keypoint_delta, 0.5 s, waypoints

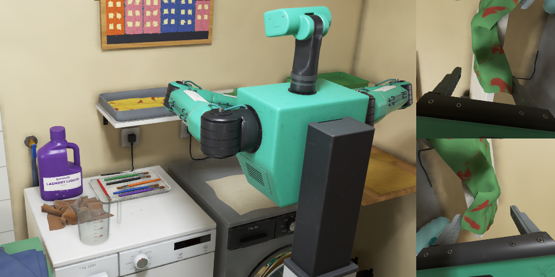R 278 655 2066, -56 25 79, -14 -97 21, 91. L 168 662 2002, -34 23 91, 7 97 -22, 90. Base. Camera 991, 2 38 93, 100 -5 0

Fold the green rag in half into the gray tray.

R510492485494465506504535492 L510486481497467508502534492 B500500500
